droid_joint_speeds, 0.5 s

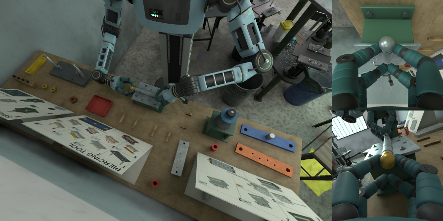R joints -14 26 -3 92 118 -79 3, 356 -131 863, 13 99 0, 94 -13 -30, 12, tips 18 -14 131, 19 14 131, -19 6 128, -19 -5 128. L joints 38 45 -57 114 -97 67 44, 383 32 898, -9 -63 -77, 99 -13 0, 12, tips 18 13 130, 19 -15 131, -19 -6 128, -19 6 128. Torso joints 720. Base. Camera 732 183 1558, -39 -14 -91, -26 96 -4

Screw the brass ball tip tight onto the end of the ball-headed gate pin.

[-0.06, 0.38, -0.24, 0.19, 0.37, 0.30, 2.09, 1.00, 0.000, 0.000, 0.000, 0.000, 0.000, 0.000, 0.000, 0.000, 0.000, 0.000, 0.000, 0.000, 0.00, 0.00, 0.00, 0.00, 0.00, 0.00, 0.00, 1.00, 0.000, 0.000, 0.000, 0.000, 0.000, 0.000, 0.000, 0.000, 0.000, 0.000, 0.000, 0.000, -0.001, 0.000, 0.000, 0.000]
